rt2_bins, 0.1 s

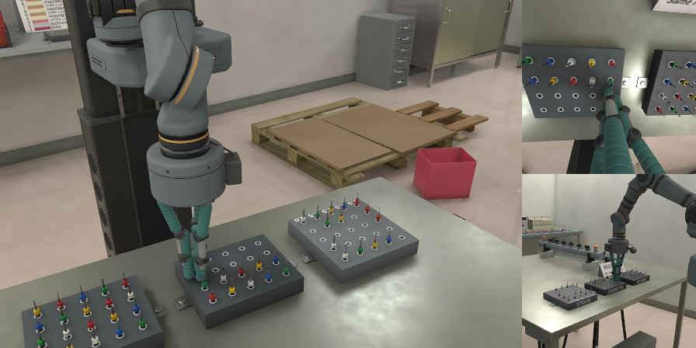R 583 -171 42, -1 0 -100, 61 -79 0, 6. Camera 1087 -406 484, -73 51 -46, 58 81 -1

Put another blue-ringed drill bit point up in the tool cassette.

0 128 128 128 128 128 128 223
